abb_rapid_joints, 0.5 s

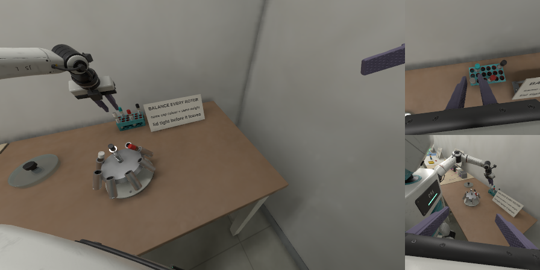R joints 80 61 -32 99 -41 92 -27, 370 -179 415, -4 87 -48, 100 0 -8, 128. L joints -48 117 37 81 -92 60 -128, 565 567 135, 37 28 -88, 60 -80 0, 30. Torso joints 360. Base. Camera 150 21 474, 70 18 -69, 25 -97 0
T_ROB_R: MoveAbsJ [79.9,60.8,-32.3,99.1,-40.8,92.2,-27.2], vmax, fine, tool0;
T_ROB_R: g_MoveTo 128.0;
T_ROB_L: MoveAbsJ [-48.0,116.8,36.8,80.9,-92.2,60.4,-127.8], vmax, fine, tool0;
T_ROB_L: g_MoveTo 30.2;
Set_torso [360.1];
Set_base [0.0,0.0,0.0];

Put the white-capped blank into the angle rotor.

T_ROB_R: MoveAbsJ [79.8,60.9,-32.2,99.1,-40.7,92.2,-27.3], vmax, fine, tool0;
T_ROB_L: MoveAbsJ [-52.2,116.1,36.4,79.0,-90.2,55.0,-133.9], vmax, fine, tool0;
Set_base [0.1,0.0,0.0];
